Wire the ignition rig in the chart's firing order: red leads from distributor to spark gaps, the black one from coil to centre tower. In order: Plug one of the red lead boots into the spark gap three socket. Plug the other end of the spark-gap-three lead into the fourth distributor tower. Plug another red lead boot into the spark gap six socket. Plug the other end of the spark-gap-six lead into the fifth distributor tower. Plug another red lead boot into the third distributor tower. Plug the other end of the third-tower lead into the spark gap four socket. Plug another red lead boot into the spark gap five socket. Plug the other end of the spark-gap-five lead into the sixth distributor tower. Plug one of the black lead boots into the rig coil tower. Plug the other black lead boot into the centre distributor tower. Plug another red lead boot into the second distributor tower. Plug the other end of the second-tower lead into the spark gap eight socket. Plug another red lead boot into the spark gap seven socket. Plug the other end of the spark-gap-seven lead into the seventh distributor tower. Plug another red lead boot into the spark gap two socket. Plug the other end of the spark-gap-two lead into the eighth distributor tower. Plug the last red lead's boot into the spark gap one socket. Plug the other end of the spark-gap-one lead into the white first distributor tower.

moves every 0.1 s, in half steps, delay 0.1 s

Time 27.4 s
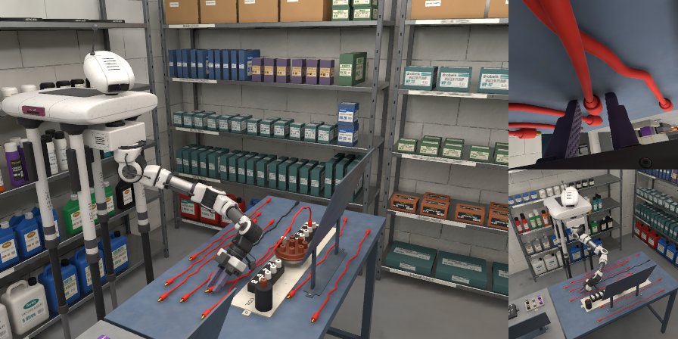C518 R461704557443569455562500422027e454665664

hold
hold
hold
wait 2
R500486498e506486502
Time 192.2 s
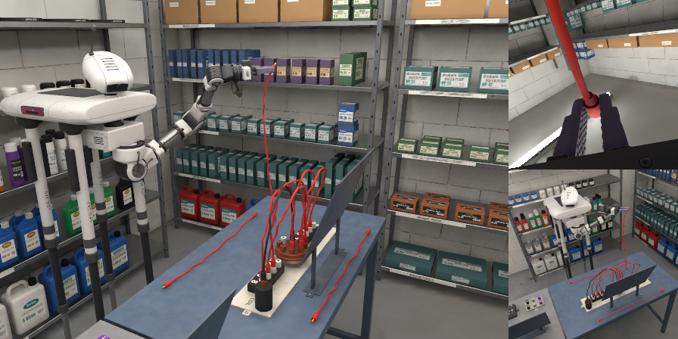C518 R516533675597492524476499597015e429593725

R459502394498508504500
R459500394500508504500
R457500394500508502500e534486428
R457500396500508502500e537492422
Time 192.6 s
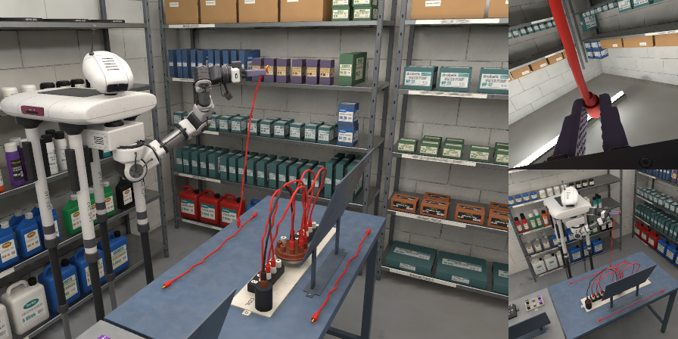C518 R506533649598495518482498598015e439589708

R461502394500508504500
R459500394500508504500
R455498394498508504500e515482416
R457500394500510504500e519492406
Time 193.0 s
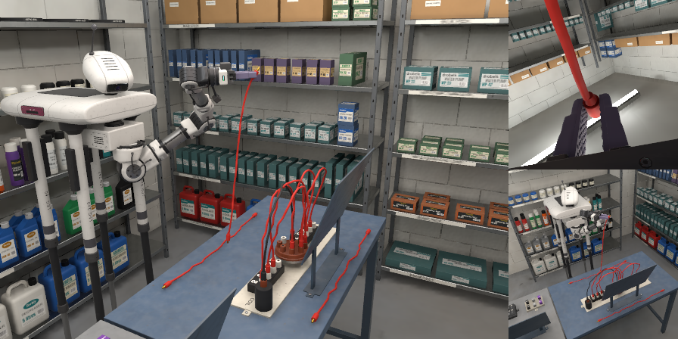C518 R498533626599498512488499599015e443585691

R461502394500510504500e511488410
R459500396500508502500e507490406
R455500396500508502500e505498400
R457502392500510502500e501504394
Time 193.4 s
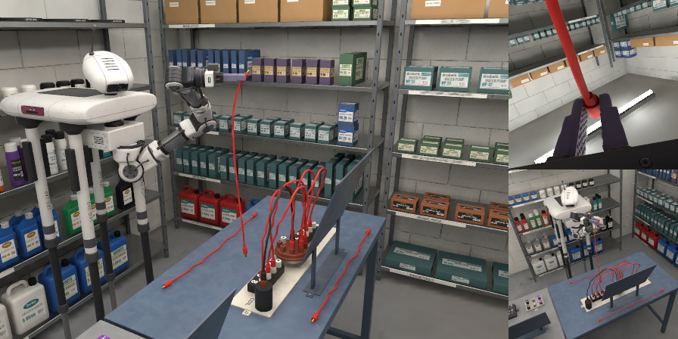C518 R489533603600500505495499600015e446584670

R459502394500508504500e493504394
R459500396498508504500e487508392
R457498394498510502500e481512392
R457500394500510502500e473516390
